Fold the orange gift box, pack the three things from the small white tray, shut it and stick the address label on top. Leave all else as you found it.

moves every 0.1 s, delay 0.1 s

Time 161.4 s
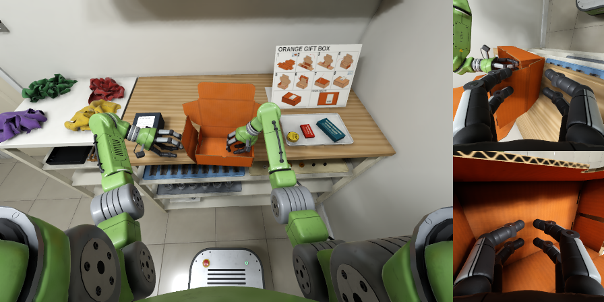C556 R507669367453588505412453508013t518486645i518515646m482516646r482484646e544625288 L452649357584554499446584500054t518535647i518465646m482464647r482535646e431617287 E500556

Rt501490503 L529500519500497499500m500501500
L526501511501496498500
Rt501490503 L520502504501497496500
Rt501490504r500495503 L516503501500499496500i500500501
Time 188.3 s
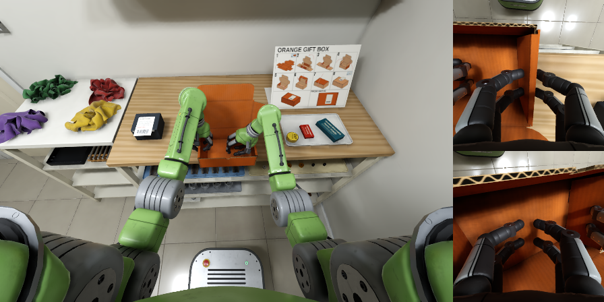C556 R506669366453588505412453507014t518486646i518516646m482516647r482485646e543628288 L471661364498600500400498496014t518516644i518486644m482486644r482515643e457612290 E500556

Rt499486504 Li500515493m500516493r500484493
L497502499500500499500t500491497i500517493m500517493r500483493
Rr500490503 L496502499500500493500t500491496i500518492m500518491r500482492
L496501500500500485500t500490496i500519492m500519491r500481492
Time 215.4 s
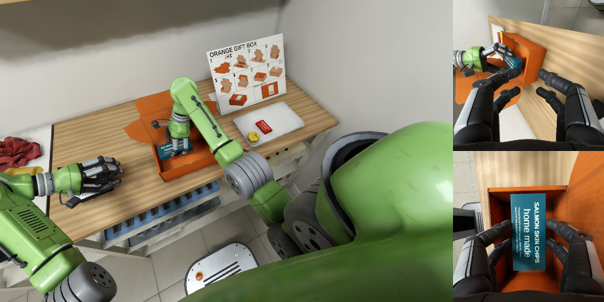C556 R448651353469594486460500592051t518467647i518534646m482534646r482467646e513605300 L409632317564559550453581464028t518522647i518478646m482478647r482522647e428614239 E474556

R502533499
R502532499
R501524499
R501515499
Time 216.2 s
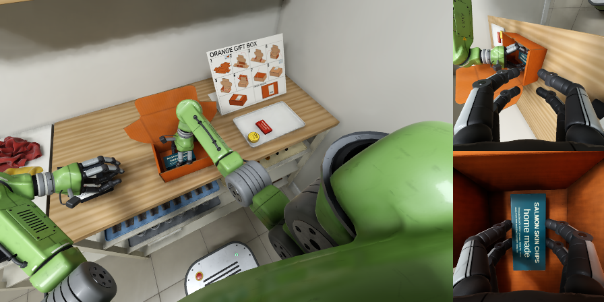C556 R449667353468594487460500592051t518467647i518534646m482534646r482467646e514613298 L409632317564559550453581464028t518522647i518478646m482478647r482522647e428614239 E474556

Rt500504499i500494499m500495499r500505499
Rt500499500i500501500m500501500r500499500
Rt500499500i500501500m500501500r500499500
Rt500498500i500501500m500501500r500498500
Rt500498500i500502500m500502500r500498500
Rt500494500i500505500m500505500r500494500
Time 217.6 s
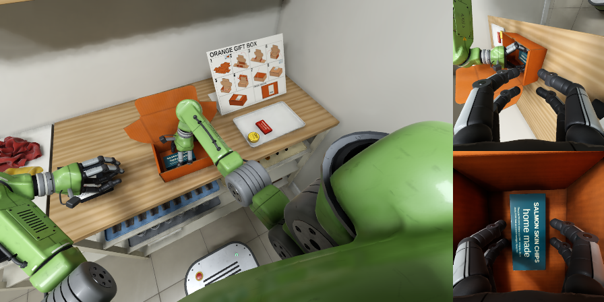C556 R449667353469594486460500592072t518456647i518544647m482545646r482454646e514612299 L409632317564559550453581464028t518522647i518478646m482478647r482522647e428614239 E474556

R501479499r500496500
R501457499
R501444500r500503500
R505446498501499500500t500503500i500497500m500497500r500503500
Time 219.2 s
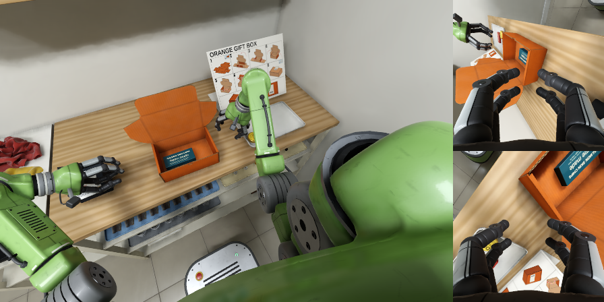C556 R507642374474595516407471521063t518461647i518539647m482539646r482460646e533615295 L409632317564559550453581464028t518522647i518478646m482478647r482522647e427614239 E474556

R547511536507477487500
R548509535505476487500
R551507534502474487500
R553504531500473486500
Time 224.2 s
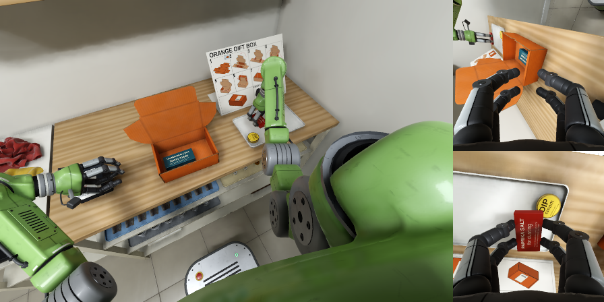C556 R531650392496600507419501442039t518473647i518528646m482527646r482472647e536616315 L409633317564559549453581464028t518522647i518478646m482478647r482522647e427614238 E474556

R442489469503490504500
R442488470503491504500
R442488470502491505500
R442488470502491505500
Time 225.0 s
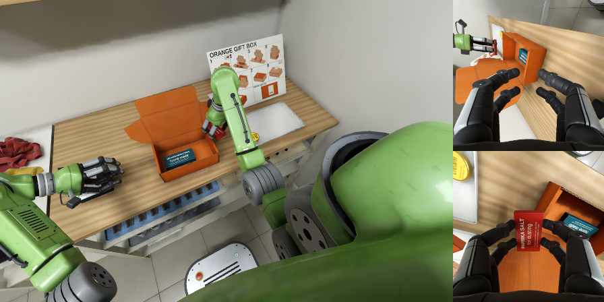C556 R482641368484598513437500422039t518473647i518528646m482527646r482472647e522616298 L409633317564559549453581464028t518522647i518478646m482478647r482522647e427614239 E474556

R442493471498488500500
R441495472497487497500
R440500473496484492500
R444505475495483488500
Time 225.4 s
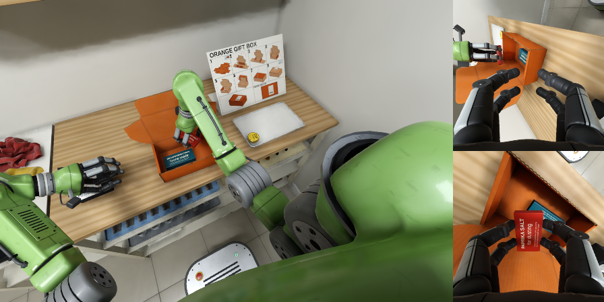C556 R457640356488599506453500412039t518473647i518528646m482527646r482472647e509610299 L409633317564559550453581464028t518522647i518478646m482478647r482522647e427614239 E474556

R465504484496488491500
R488500493
hold
hold
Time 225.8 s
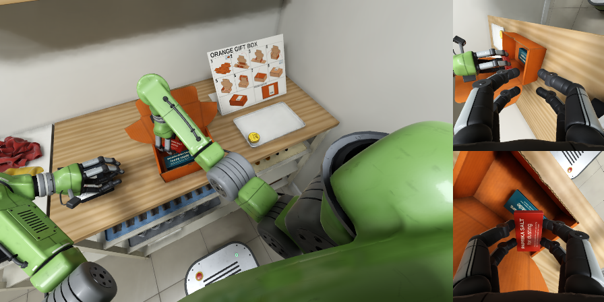C556 R448641352496600502463500407039t518473647i518528646m482527646r482472647e503605300 L409633317564559550454581464028t518522647i518478646m482478647r482522647e428614239 E474556

Re504490497
R501500500
hold
L501500500
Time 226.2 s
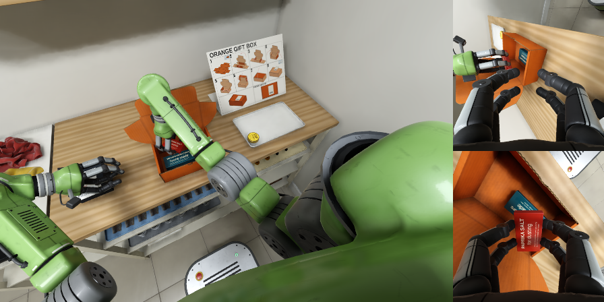C556 R448641352495600502463500407039t518473647i518528646m482527646r482472647e503604300 L409633317564559550453581464028t518522647i518478646m482478647r482522647e428614239 E474556

hold
hold
hold
R501516500e501506499
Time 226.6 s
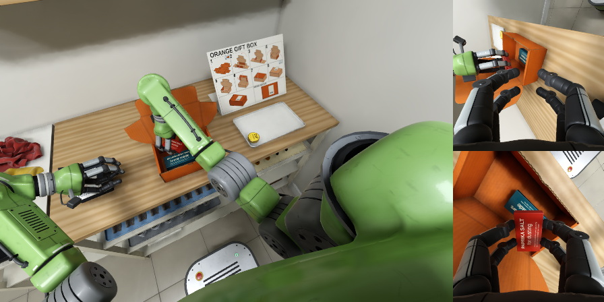C556 R448641352495600502463500407039t518473647i518528646m482527646r482472647e503604300 L409633317564559550453581464028t518522647i518478646m482478647r482522647e428614239 E474556

R500532501e503514498
R500541500
R501537500
R501528499
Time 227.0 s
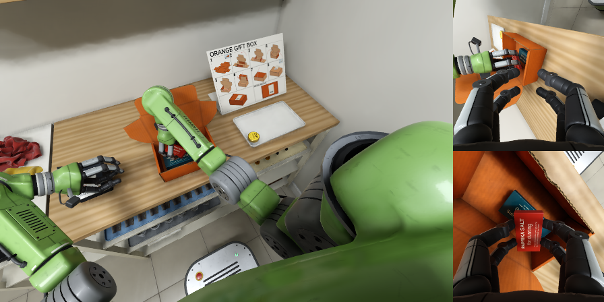C556 R448655352496600501463500407039t518473647i518528646m482527646r482472647e504610298 L409632317564559550453581464028t518522647i518478646m482478647r482522647e428614239 E474556

R502517499
R502511499
R502510499
R501506499
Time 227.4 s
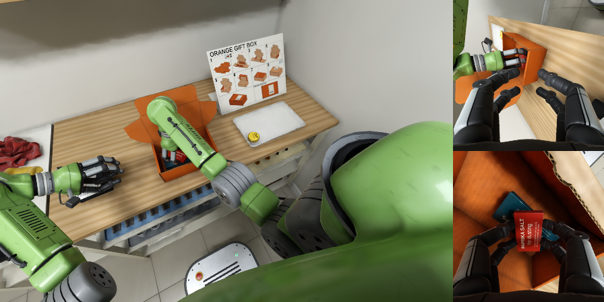C556 R448661352495600502463500407039t518473647i518528646m482527646r482472647e505614298 L409632317564559550453581464028t518522647i518478646m482478647r482522647e428614239 E474556

R501502500t500510497i500485496m500485495r500515495
Rt500503499i500495499m500495499r500505499
Rt500499500i500501500m500501500r500499500
Rt500499500i500501500m500501500r500499500
Rt500498500i500502500m500502500r500498500
Rt500498500i500502500m500502500r500498500
Rt500494500i500505500m500506500r500495500
Rt500490500i500507500m500507500r500493500
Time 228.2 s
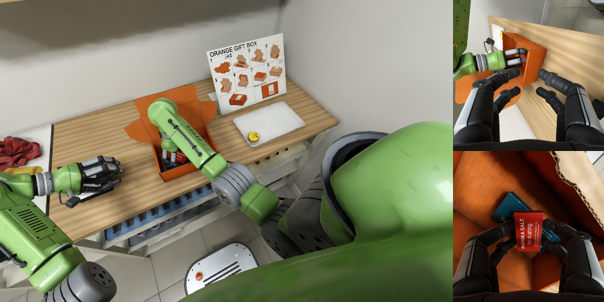C556 R448662353495600502463500407045t518470646i518532646m482531646r482469647e505614298 L409632317564559550453581464028t518522647i518478646m482478647r482522647e428614239 E474556

Rt500489500i500505500
Rt500492500
hold
Rt500502500
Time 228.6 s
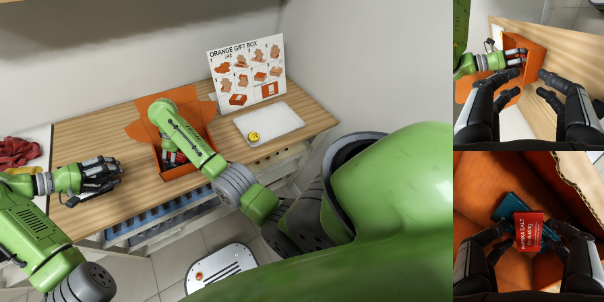C556 R448662352495600502463500407062t518459646i518537646m482537646r482463647e505614298 L409632317564559550453581464028t518522647i518478646m482478647r482522647e428614239 E474556

hold
Rt500503500
Rt500502500
Rt500502500
hold
hold
R502499499
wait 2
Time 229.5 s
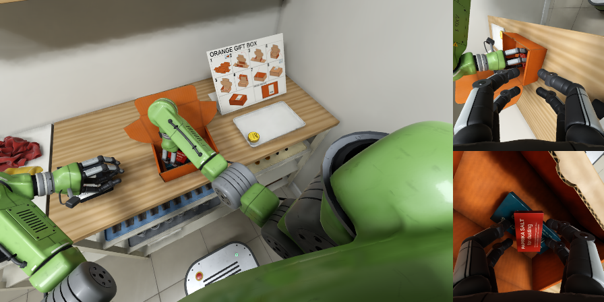C556 R448662352495600502463500407058t518463646i518537646m482537646r482463647e505614298 L409632317564559550453581464028t518522647i518478646m482478647r482522647e428614239 E474556

hold
R501482500
R501464500
R501455499
R504458498500502500500t500497500i500503500m500503500r500497500
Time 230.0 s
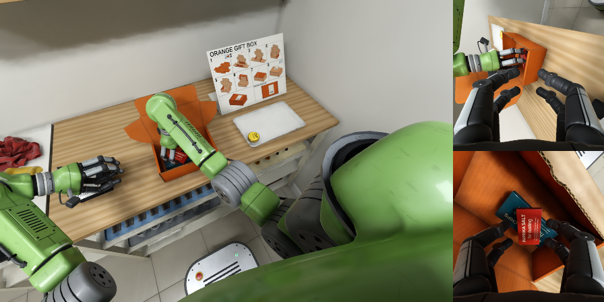C556 R448652352495600502463500407058t518463646i518537646m482537646r482463647e504608298 L409632317564559549453581464028t518522647i518478646m482478647r482522647e428614239 E474556

R519465498500516503500t500492500i500508500m500508500r500492500
R537474499499530505500
R547481500497537506500
R547484503496539506500r500498500
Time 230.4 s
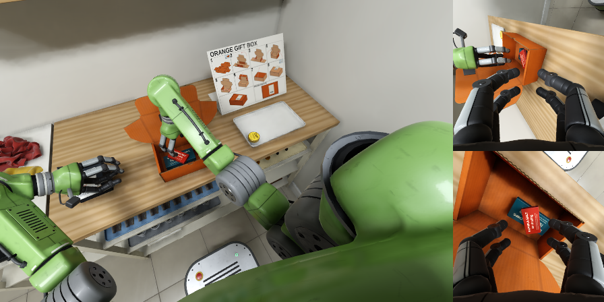C556 R458639352491599504438498421071t518456647i518543646m482544647r482456647e514603294 L409632317564559549454581464028t518522647i518478646m482478647r482522647e428614239 E474556

R545489506495540506500
R544493509495540506500
R542497512494539506500
R541500514493538505500
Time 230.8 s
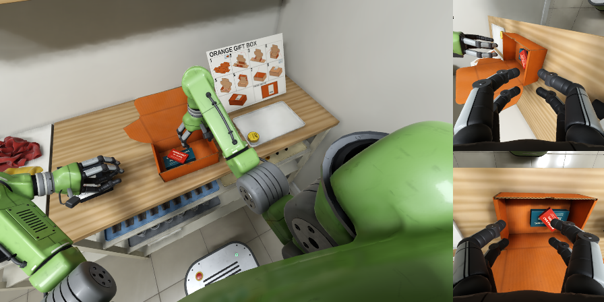C556 R476634355483598506406486468073t518455646i518544646m482545646r482455647e523604291 L409632317564559549453581464028t518522647i518478646m482478647r482522647e427614239 E474556

R541503516492539505500
R540505517492538505500 L501499499
R540507519491538505500
R538509520491538505500
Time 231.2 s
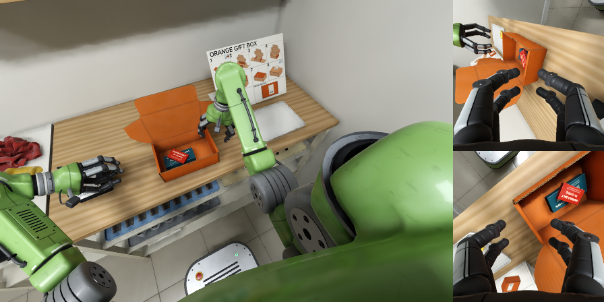C556 R492636362478597505406478524073t518455646i518545646m482545646r482455647e529604292 L409632317564559550453581464028t518522647i518478646m482478647r482522647e427614239 E474556

R537511521491538505500
R536511521490537504500
R536511521490537504500
R535511521490538504500
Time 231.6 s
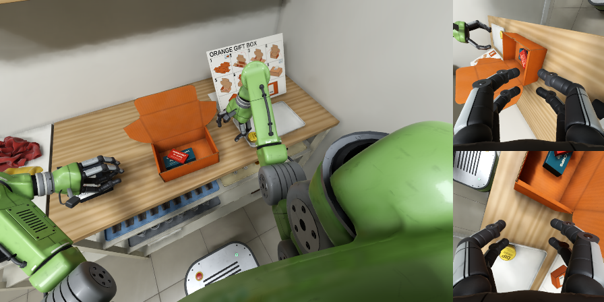C556 R507640372473596503435480573073t518455646i518545646m482545646r482455647e534603297 L409632317564559550453581464028t518522647i518478646m482478647r482522647e427614239 E474556

R535511519489538505500
R535509518489537505500
R534507516489537504500
R531505513489534504500
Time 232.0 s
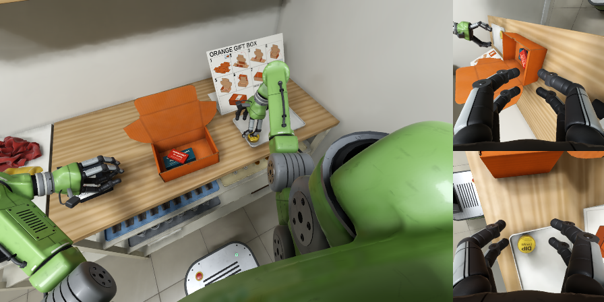C556 R522645380468595503485492599073t518455646i518545646m482545646r482455647e540600303 L409632317564559550453581464028t518522647i518478646m482478647r482522647e427614239 E474556

R520502508494522503500
Re504516506
hold
hold
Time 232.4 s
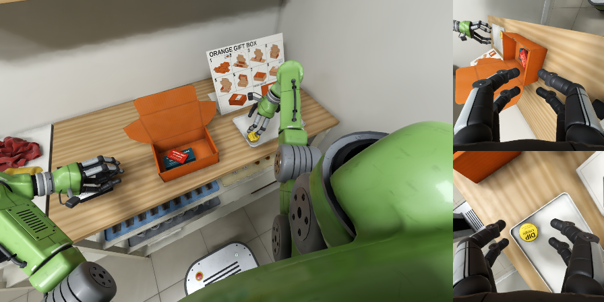C556 R529646383466594504512500599073t518455646i518545646m482545646r482455647e542598304 L409632317564559549453581464028t518522647i518478646m482478647r482522647e427614239 E474556

hold
hold
R499500498 L500499499
hold
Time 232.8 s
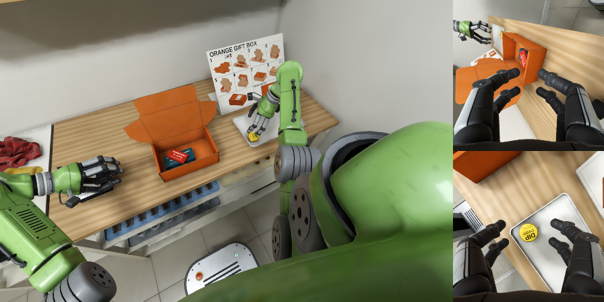C556 R528646383466594504512500599073t518455646i518545646m482545646r482455647e542599304 L409632317564559549453581464028t518522647i518478646m482478647r482522647e427614239 E474556

hold
Re500516506 L500500498
Re500516506
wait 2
R500509500
R500519501
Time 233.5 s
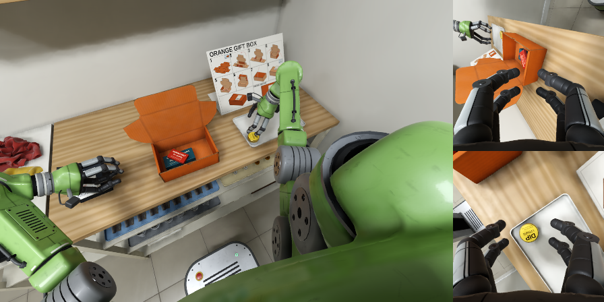C556 R528646383466594505512499599073t518455646i518545646m482545646r482455647e542599304 L409632317564559550453581464028t518522647i518478646m482478647r482522647e427614239 E474556

R500524502
R500523502
R500523500
R500523499
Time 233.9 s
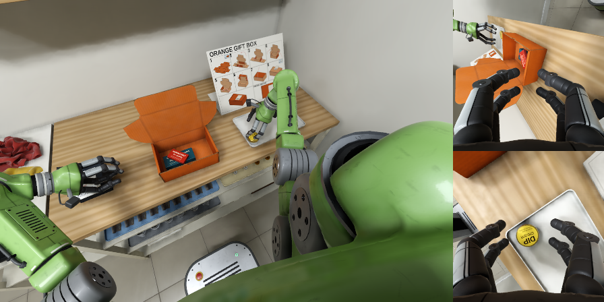C556 R528657384466594504511500599073t518455646i518545646m482545646r482455647e542604304 L409632317564559549453581464028t518522647i518478646m482478647r482522647e427614239 E474556

R500522499
R500520499
R500513499
hold
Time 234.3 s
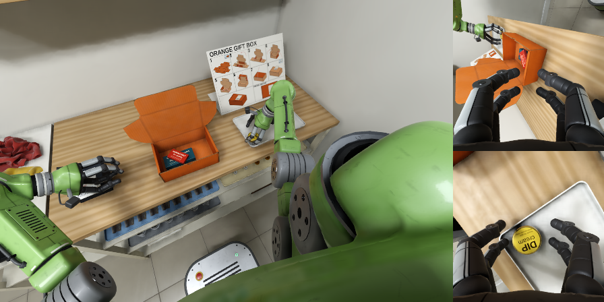C556 R528666384466594504511500599073t518455646i518545646m482545646r482455647e542608304 L409632317564559550453581464028t518522647i518478646m482478647r482522647e427614239 E474556

hold
Rt500503500i500497500m500497500r500503500
R500501499500500500500t500509500i500491500m500491500r500509500
Rt500512500i500488500m500488500r500512500
Rt500512500i500488500m500488500r500512500
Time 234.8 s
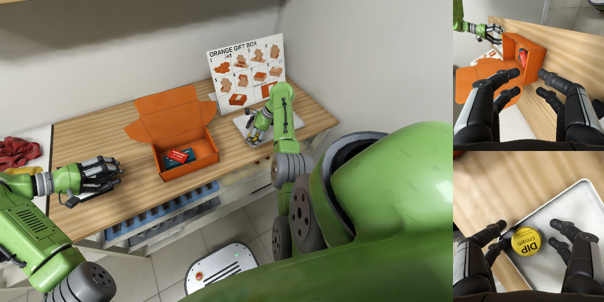C556 R528666384466594504511500599063t518460647i518540646m482541646r482458646e542608305 L409632317564559550453581464028t518522647i518478646m482478647r482522647e427614239 E474556

Rt500512500i500488500m500488500r500512500
Rt500510500i500489500m500488500r500512500
Rt500505500i500495500m500501500r500499500
Rt500501500i500499500m500499500r500501500
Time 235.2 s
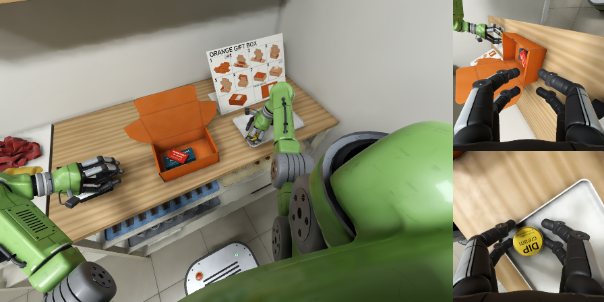C556 R528666384466594504511500599035t518475647i518526646m482534647r482465646e542608305 L409632317564559550453581464028t518522647i518478646m482478647r482522647e427614239 E474556

Rt500502499i500496499m500493499r500507499
Rt500508498i500489497m500485497r500515498
Rt500513496i500482494m500478495r500522495
Ri500485495m500478494r500522495
Rr500522495
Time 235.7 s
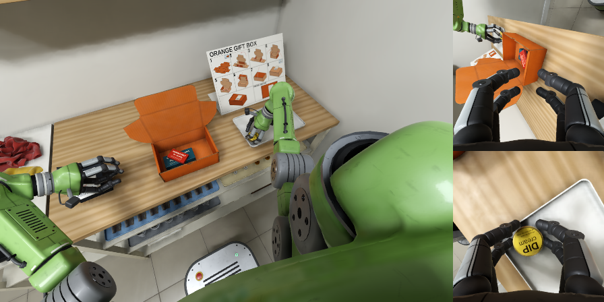C556 R528666384466594504511500599013t518484644i518513643m482532646r482466646e542608305 L409632317564559550453581464028t518522647i518478646m482478647r482522647e427614239 E474556

Rt500501499i500497499
hold
Ri500501501
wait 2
R500486499i500499500
R500471499
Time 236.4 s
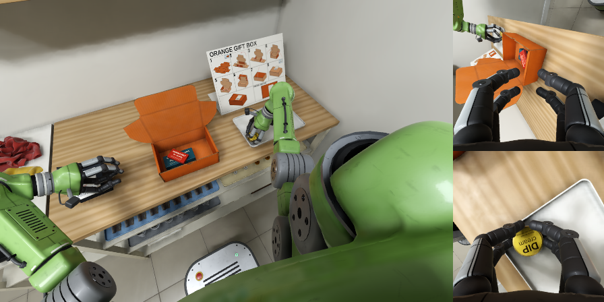C556 R528666384466594504511500599006t518487642i518509642m482532646r482466646e542607305 L409632317564559550453581464028t518522647i518478646m482478647r482522647e427614239 E474556

R500462499
R497464496
R477472490500496501500
R455481482500491501500
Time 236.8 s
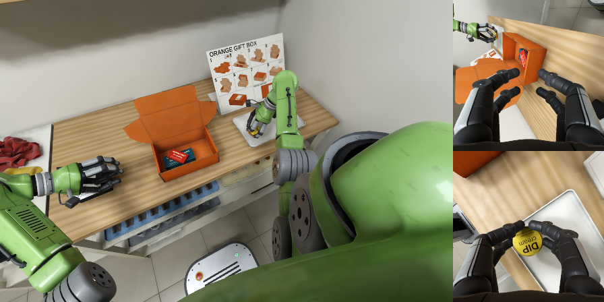C556 R527651383466594505511499599005t518487642i518508641m482532646r482466646e540600303 L409632317564559549453581464028t518522647i518478646m482478647r482522647e427614239 E474556

R444486477500487500500
R443485474501485500500
R444485472501483499500
R446485471501482498500
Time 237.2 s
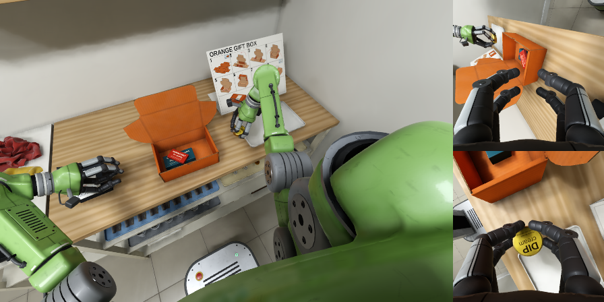C556 R504645374466594499492498600005t518487642i518508641m482532646r482466646e533600298 L409632317564559549453581464028t518522647i518478646m482478647r482522647e427614239 E474556

R445486471501481498500
R444489473501482499500
R442493482498485501500
R445497491496489502500
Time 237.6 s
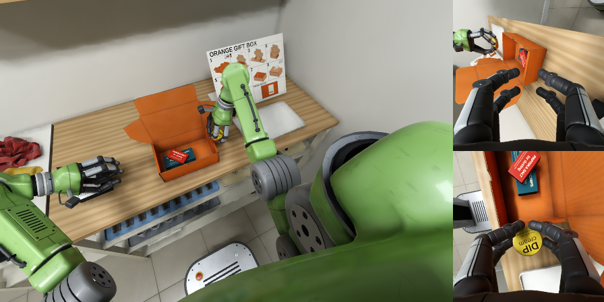C556 R480640363470595493467497594005t518487642i518508641m482532646r482466646e524599298 L409632317564559549453581464028t518522647i518478646m482478647r482522647e427614239 E474556

R464498497496495502500
Re493517509
R500499499
hold
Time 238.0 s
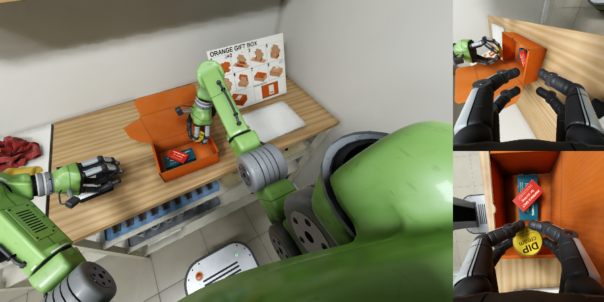C556 R468640361469594486461501592005t518487642i518508641m482532646r482466646e521597301 L409632317564559549454581464028t518522647i518478646m482478647r482522647e428614238 E474556

hold
hold
hold
R501500500
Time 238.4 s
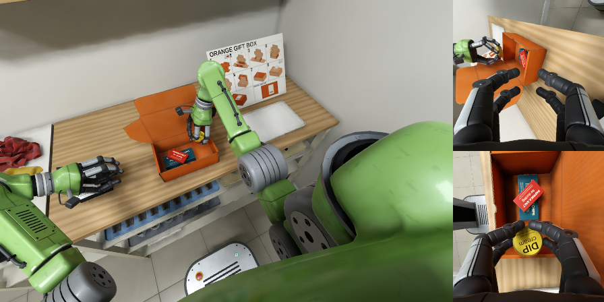C556 R468640361469594486461500592005t518487642i518508641m482532646r482466646e520597302 L409632317564559550453581464028t518522647i518478646m482478647r482522647e427614239 E474556

hold
hold
hold
R501513500
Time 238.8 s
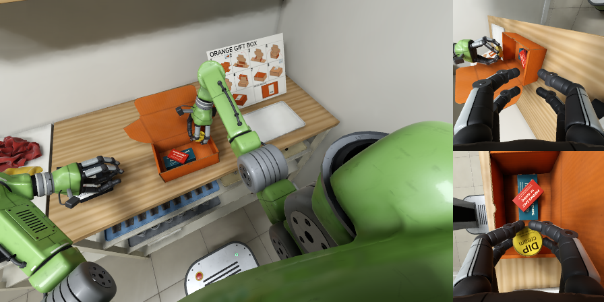C556 R468640361469594486461500592005t518487642i518508641m482532646r482466646e520597301 L409632317564559550453581464028t518522647i518478646m482478647r482522647e427614239 E474556

R502528500
R502534500
R501533500
R501533499
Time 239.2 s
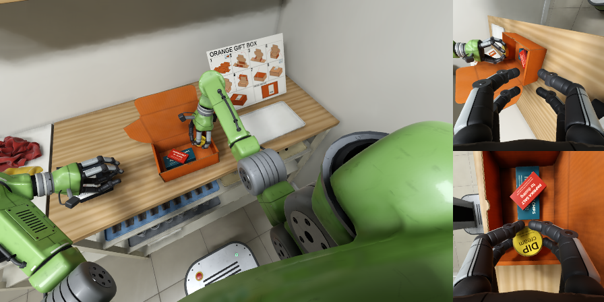C556 R469651362469594486461501592005t518487642i518508641m482532646r482466646e521604301 L409632317564559550453581464028t518522647i518478646m482478647r482522647e427614239 E474556

R501532499
R501524499
R501515499
R501511499
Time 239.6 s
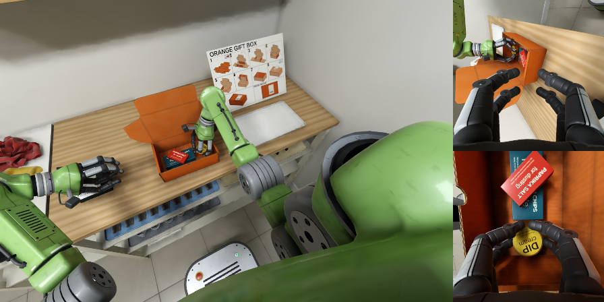C556 R469663362469594486461501592005t518487642i518508641m482532646r482466646e521609300 L409632317564559550453581464028t518522647i518478646m482478647r482522647e427614239 E474556

R501510499
R500506499
Ri500501500
R501501499t500493502i500509502m500487497r500515497
